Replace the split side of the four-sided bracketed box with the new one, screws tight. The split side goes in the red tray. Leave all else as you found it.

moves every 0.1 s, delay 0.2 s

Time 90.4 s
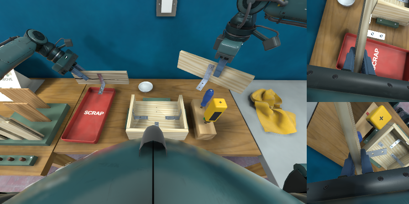C552 R561570338501600500444500417015e616518289 L425600365557582499499500400015e395549291 E500552

R464507513501472500500
R473508510501478501500
R481509508500485501500
R476517510500492500500
R468526513e471509516
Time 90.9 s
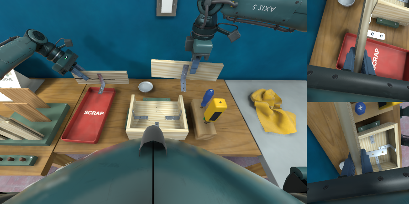C552 R541574347501600500495500400015e599520302 L425600365557582499499500400015e395549291 E500552

R466536513e467514517
R469540512e470520514
R472542510e472521511
R475541509
R480532507500500501500
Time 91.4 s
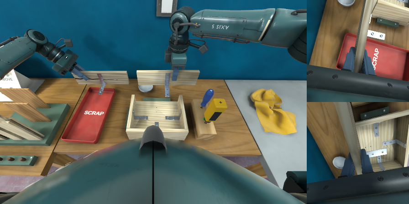C552 R526589353501600500499500400015e586526310 L425600365557582499499500400015e395549291 E500552

R488520505
R495509503
hold
R500499500
hold
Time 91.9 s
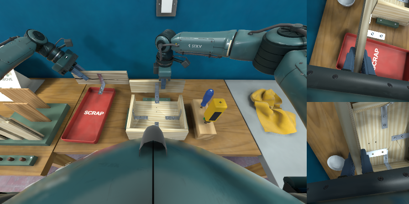C552 R517604356501600500499500400015e575534313 L425600365557582499499500400015e395549291 E500552

R500500500
R500505500500500501500
R500512500500500502500
R500521501
R500527500
R499530499
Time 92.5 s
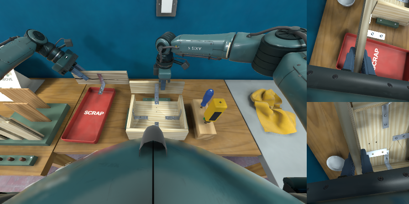C552 R517607356499600500499500400015e575536313 L425600365557582499499500400015e395549291 E500552

R500529499
R500524500
R500518500
R500510499
hold
